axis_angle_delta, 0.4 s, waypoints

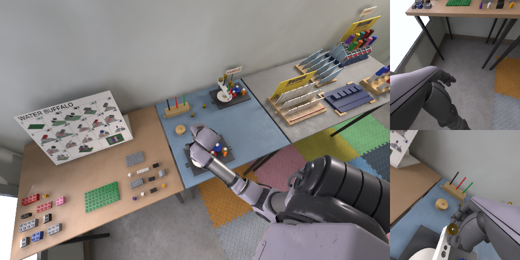R 420 -350 119, 1 1 -100, 81 -59 0, 20, tips 15 29 124, 22 65 125, 5 64 124, -12 41 57, -27 39 53. L 76 289 52, -41 -34 -84, -86 -17 49, 96, tips 15 12 123, 26 -105 124, 5 -106 125, -16 -106 122, -40 -102 103. Base. Head -53 60. Camera 200 -53 855, 30 -40 -87, -80 -60 0

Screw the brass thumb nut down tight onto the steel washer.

right position: 0.1 0.0 0.0; rotation: -0.02 0.01 -1.00 40.4; gripper: 1.9; thumb: 0.0 0.0 -0.1; index: 0.0 0.1 0.0; middle: 0.0 0.1 0.0; ring: 0.0 0.0 0.0; little: 0.0 0.0 0.0
left position: 0.1 -0.1 0.0; rotation: 0.21 -0.60 -0.77 0.3
base: 0.0 0.1 0.0
